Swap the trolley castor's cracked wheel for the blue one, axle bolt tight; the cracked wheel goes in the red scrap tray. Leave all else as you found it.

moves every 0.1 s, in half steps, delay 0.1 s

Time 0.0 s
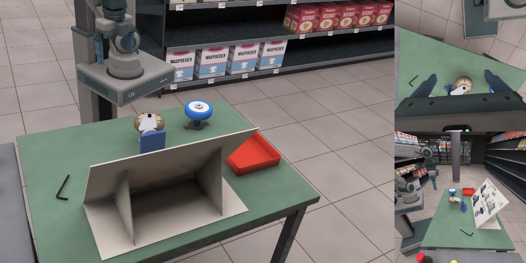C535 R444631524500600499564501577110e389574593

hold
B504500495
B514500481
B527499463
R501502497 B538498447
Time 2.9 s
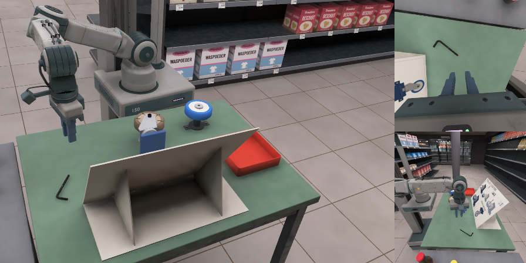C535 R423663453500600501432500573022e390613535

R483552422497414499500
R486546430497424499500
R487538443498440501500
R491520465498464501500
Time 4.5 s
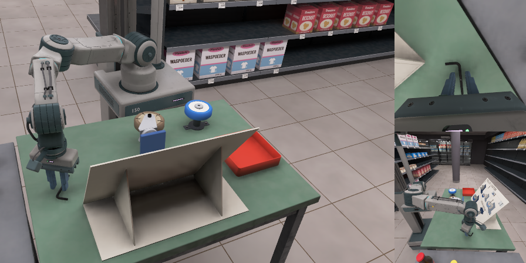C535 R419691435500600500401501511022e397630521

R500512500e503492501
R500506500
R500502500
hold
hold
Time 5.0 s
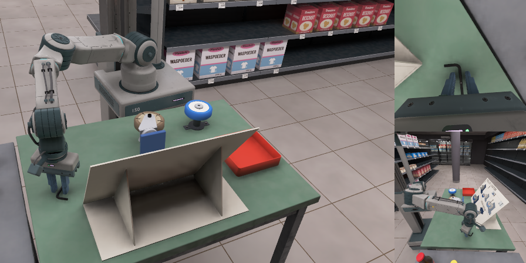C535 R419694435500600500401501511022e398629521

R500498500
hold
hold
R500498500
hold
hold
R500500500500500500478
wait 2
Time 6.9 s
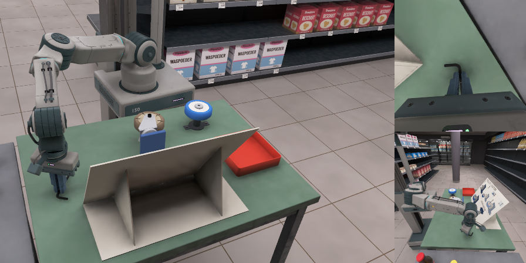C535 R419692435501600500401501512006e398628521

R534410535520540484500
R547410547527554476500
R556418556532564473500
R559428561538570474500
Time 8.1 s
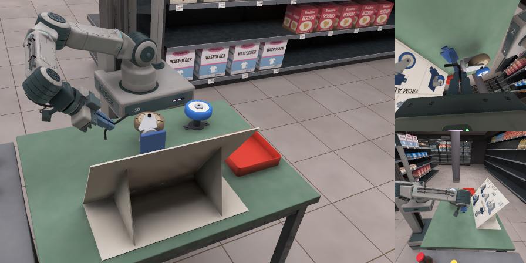C535 R452656468564567537478470593006e392617531

R554492560576536494500
R554490560579530494500
R554490557580524496500
R553490556581522495500e488506511
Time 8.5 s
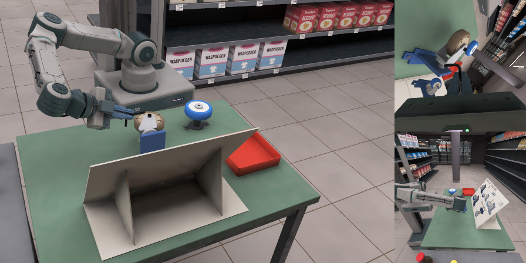C535 R464654481578540548498425566006e388619534

R552492554579524494500
R543500545567520498500
R533510533552514498500
R520512518532510497500
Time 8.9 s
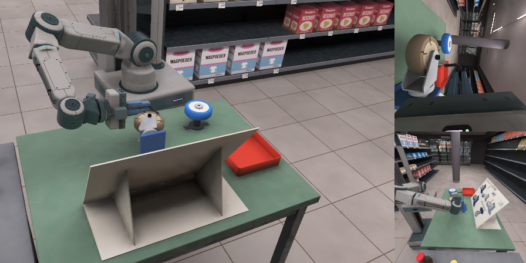C535 R474652491586512549501402521006e385620537

R507506507513506498500
hold
R501500502501500502500
hold
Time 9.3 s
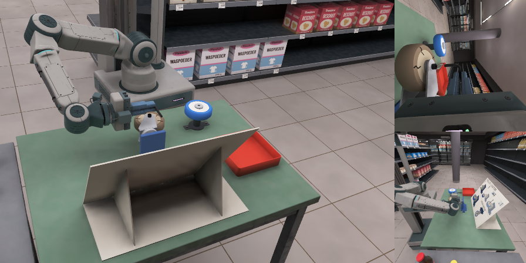C535 R478654494589501545501400501006e383622538

hold
hold
R500502500
R500508500
R500510500499500498500
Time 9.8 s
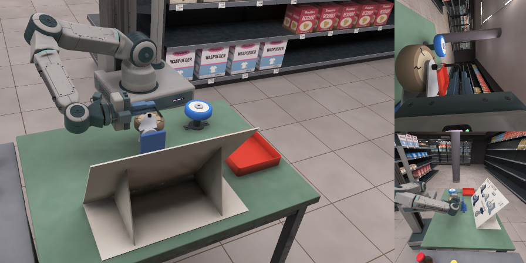C535 R478654495589501545501400500006e383621538

R500510500
R500510500
R499512498500498500500
R499512498
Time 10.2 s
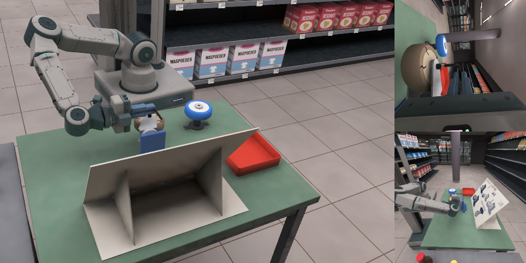C535 R478657494589501545500400501006e383623538

R500512500
R500510500
R500510500
R500508500
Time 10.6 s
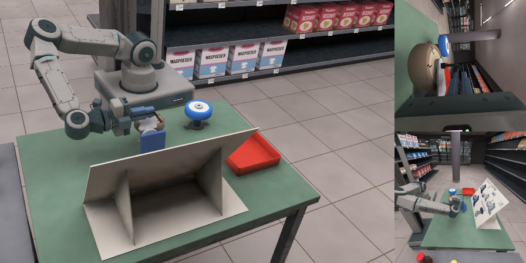C535 R478659494589501546500400501006e383625537

R500504500
hold
R501502502500500500500
hold
R500500500
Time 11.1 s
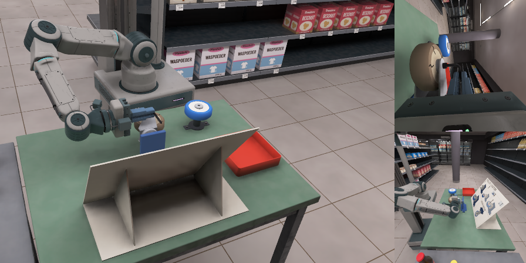C535 R478660494589500546500400500006e383626536

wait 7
R500500500500500500512
R500502500
hold
hold
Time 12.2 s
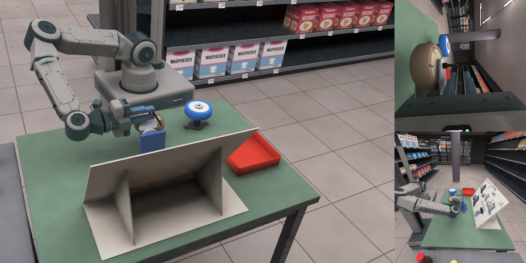C535 R478660494589500546500400500018e383626536

R496498498498500501500
R476494487494500509500
R462486477489500522500
R479470480477500545500
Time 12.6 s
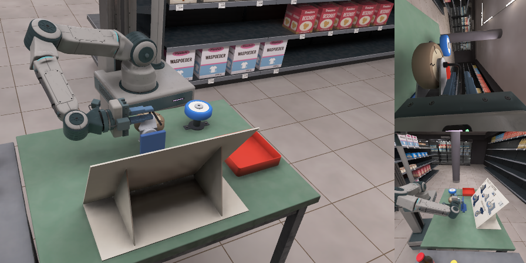C535 R475660493589503546503400502018e383624537

R502462489467500564500
R513474494462500572500e586344540
R509490492464500574500
R505504489464500574500
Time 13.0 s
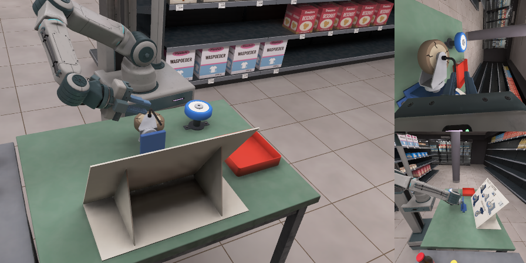C535 R474653490578549539544413523018e395597543

R502510489461500573500
R501510487461500573500
R500508486464500571500
R498504487467500564500e610444536
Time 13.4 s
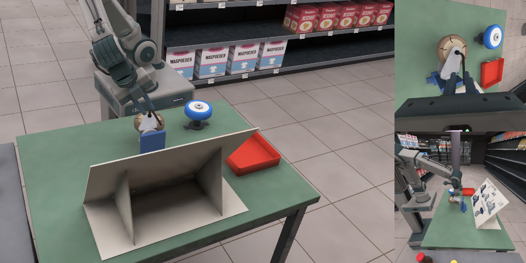C535 R475655487537591519581458541018e418574553

R498500489473500553500e588462529
R499498496484500530500
hold
hold
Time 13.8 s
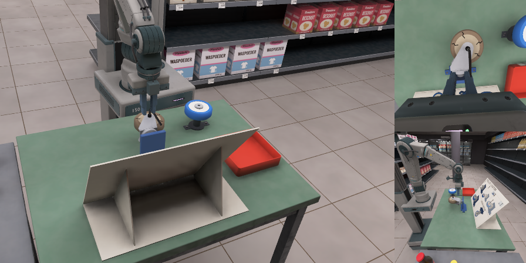C535 R475655485501600500589499545018e436566558

hold
hold
hold
R499502498
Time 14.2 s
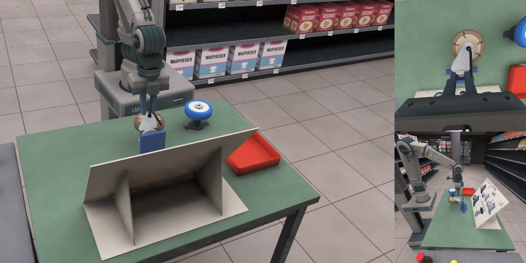C535 R475655485500600500589500545018e436566558

R497502499
R498502501
hold
hold
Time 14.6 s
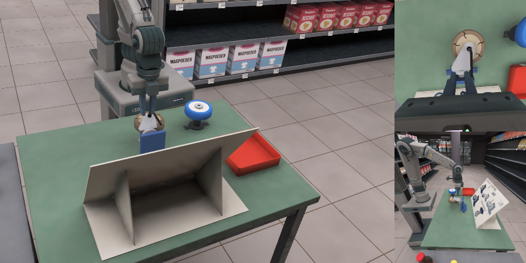C535 R474656485500600500589500545018e436566558

R500502500500500500482
R502512499
R504524499
R504528499
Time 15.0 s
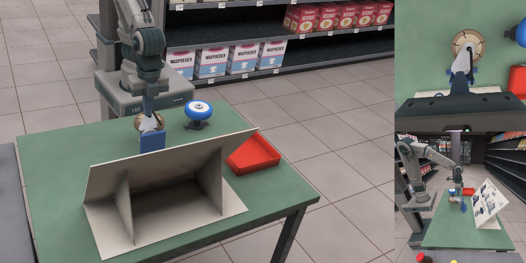C535 R474657485500600500589500545000e436566558

R506526501
R514516503
R521506502
R525500505
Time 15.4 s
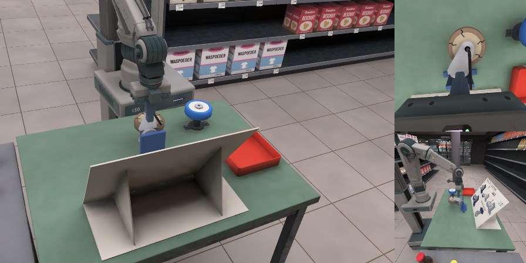C535 R477662485500600500589500545000e435568555

R525498507
R524498510
R529500514
R536500521
